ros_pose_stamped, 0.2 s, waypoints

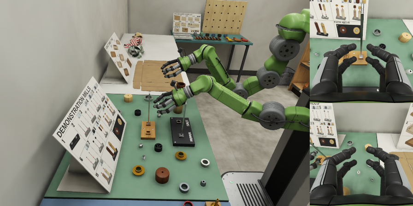R 663 -270 1016, 89 9 -45, 9 -100 0, 23, tips 18 -20 146, 18 20 146, -18 20 146, -18 -20 146. L 707 -37 931, 85 -2 -53, -2 -100 0, 23, tips 18 19 146, 18 -20 146, -18 -20 146, -18 19 146. Base. Camera 764 823 1480, -4 -85 -52, -100 2 5
right_pose: {position: {x: 0.6635, y: -0.2704, z: 1.0160}, orientation: {x: -0.850, y: -0.039, z: -0.525, w: 0.026}}
right_gripper: {position: 0.0233}
right_thumb: {thumb_x: 0.0184, thumb_y: -0.0196, thumb_z: 0.1462}
right_index: {index_x: 0.0184, index_y: 0.0197, index_z: 0.1464}
right_middle: {middle_x: -0.0184, middle_y: 0.0199, middle_z: 0.1464}
right_ring: {ring_x: -0.0184, ring_y: -0.0199, ring_z: 0.1463}
left_pose: {position: {x: 0.7069, y: -0.0373, z: 0.9306}, orientation: {x: 0.874, y: -0.008, z: 0.485, w: 0.004}}
left_gripper: {position: 0.0228}
left_thumb: {thumb_x: 0.0184, thumb_y: 0.0193, thumb_z: 0.1465}
left_index: {index_x: 0.0184, index_y: -0.0196, index_z: 0.1463}
left_middle: {middle_x: -0.0184, middle_y: -0.0196, middle_z: 0.1463}
left_ring: {ring_x: -0.0184, ring_y: 0.0191, ring_z: 0.1462}
base: {forward: 0.0000, left: 0.0000, turn_left: 0.000}

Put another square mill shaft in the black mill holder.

right_pose: {position: {x: 0.6654, y: -0.2764, z: 1.0144}, orientation: {x: -0.848, y: -0.039, z: -0.528, w: 0.025}}
right_gripper: {position: 0.0234}
right_thumb: {thumb_x: 0.0184, thumb_y: -0.0196, thumb_z: 0.1461}
right_index: {index_x: 0.0184, index_y: 0.0195, index_z: 0.1465}
right_middle: {middle_x: -0.0184, middle_y: 0.0200, middle_z: 0.1463}
right_ring: {ring_x: -0.0184, ring_y: -0.0200, ring_z: 0.1462}
left_pose: {position: {x: 0.7080, y: -0.0379, z: 0.9228}, orientation: {x: 0.874, y: -0.009, z: 0.485, w: 0.003}}
left_gripper: {position: 0.0227}
left_index: {index_x: 0.0184, index_y: -0.0191, index_z: 0.1462}
left_middle: {middle_x: -0.0184, middle_y: -0.0191, middle_z: 0.1462}
left_ring: {ring_x: -0.0184, ring_y: 0.0192, ring_z: 0.1461}
base: {forward: 0.0002, left: -0.0001, turn_left: 0.000}
